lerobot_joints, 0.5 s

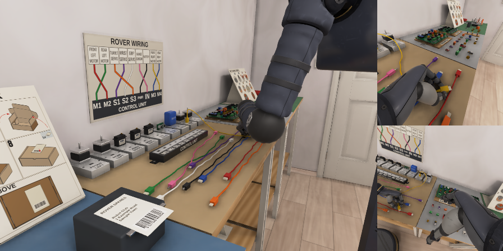R joints 86 82 -91 117 99 -46 13, 465 -275 289, -13 31 -94, 92 39 0, 96, tips 15 -12 123, 21 106 124, 4 106 125, -13 107 122, -28 104 102. L joints 4 18 -39 98 32 -40 33, 427 -31 14, -14 -61 -78, -98 22 0, 3, tips 16 -32 124, 17 -58 126, 6 -43 71, -10 -41 63, -21 -40 57. Torso joints 812. Base. Camera -299 825 335, 80 -54 -25, -55 -83 2
{"right_j1.pos": 86.4, "right_j2.pos": 82.2, "right_j3.pos": -90.8, "right_j4.pos": 116.7, "right_j5.pos": 99.3, "right_j6.pos": -46.2, "right_j7.pos": 13.2, "right_grip.pos": 100, "right_thumb_x.pos": 15.0, "right_thumb_y.pos": -12.1, "right_thumb_z.pos": 123.1, "right_index_x.pos": 21.1, "right_index_y.pos": 105.7, "right_index_z.pos": 124.2, "right_middle_x.pos": 4.0, "right_middle_y.pos": 106.3, "right_middle_z.pos": 125.3, "right_ring_x.pos": -12.5, "right_ring_y.pos": 106.7, "right_ring_z.pos": 121.6, "right_little_x.pos": -28.1, "right_little_y.pos": 104.4, "right_little_z.pos": 102.2, "left_j1.pos": 4.4, "left_j2.pos": 17.7, "left_j3.pos": -38.7, "left_j4.pos": 97.8, "left_j5.pos": 32.3, "left_j6.pos": -40.5, "left_j7.pos": 32.7, "left_grip.pos": 3, "left_thumb_x.pos": 15.6, "left_thumb_y.pos": -32.3, "left_thumb_z.pos": 124.4, "left_index_x.pos": 16.6, "left_index_y.pos": -57.8, "left_index_z.pos": 125.9, "left_middle_x.pos": 6.4, "left_middle_y.pos": -43.3, "left_middle_z.pos": 71.2, "left_ring_x.pos": -9.6, "left_ring_y.pos": -40.7, "left_ring_z.pos": 62.9, "left_little_x.pos": -21.2, "left_little_y.pos": -39.5, "left_little_z.pos": 56.5, "t1.pos": 811.5, "forward.pos": 0.0, "left.pos": 0.0, "turn_left.pos": 0.0}

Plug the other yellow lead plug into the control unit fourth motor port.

{"right_j1.pos": 86.4, "right_j2.pos": 82.2, "right_j3.pos": -90.8, "right_j4.pos": 116.6, "right_j5.pos": 99.3, "right_j6.pos": -46.2, "right_j7.pos": 13.1, "right_grip.pos": 100, "right_thumb_x.pos": 14.9, "right_thumb_y.pos": -12.0, "right_thumb_z.pos": 123.1, "right_index_x.pos": 21.1, "right_index_y.pos": 105.6, "right_index_z.pos": 124.2, "right_middle_x.pos": 3.9, "right_middle_y.pos": 106.3, "right_middle_z.pos": 125.3, "right_ring_x.pos": -12.6, "right_ring_y.pos": 106.7, "right_ring_z.pos": 121.6, "right_little_x.pos": -28.2, "right_little_y.pos": 104.3, "right_little_z.pos": 102.2, "left_j1.pos": 4.5, "left_j2.pos": 17.7, "left_j3.pos": -38.7, "left_j4.pos": 97.8, "left_j5.pos": 32.3, "left_j6.pos": -40.5, "left_j7.pos": 32.7, "left_grip.pos": 0, "left_thumb_x.pos": 16.0, "left_thumb_y.pos": -45.6, "left_thumb_z.pos": 120.6, "left_index_x.pos": 18.3, "left_index_y.pos": -43.5, "left_index_z.pos": 121.2, "left_middle_x.pos": 6.5, "left_middle_y.pos": -43.5, "left_middle_z.pos": 64.4, "left_ring_x.pos": -10.5, "left_ring_y.pos": -41.7, "left_ring_z.pos": 57.1, "left_little_x.pos": -20.9, "left_little_y.pos": -40.7, "left_little_z.pos": 51.9, "t1.pos": 811.5, "forward.pos": 0.0, "left.pos": 0.0, "turn_left.pos": 0.0}
